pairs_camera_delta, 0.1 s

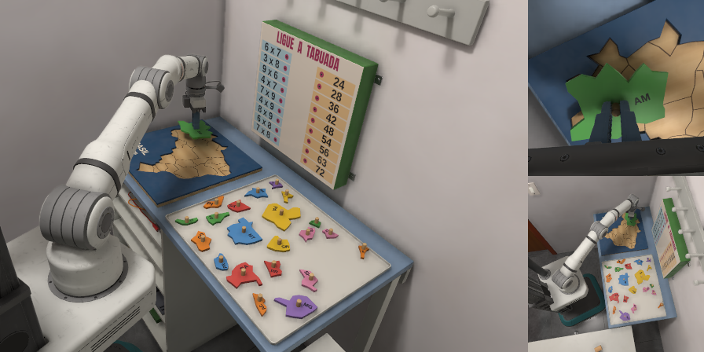R -251 -189 1543, -10 82 56, 35 55 -76, 10. Camera 1580, 10 -82 -57

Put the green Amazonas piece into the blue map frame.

position x=-7 y=-4 z=+11 rotation rx=+0.1 ry=+0.2 rz=+0.4 grip=-10
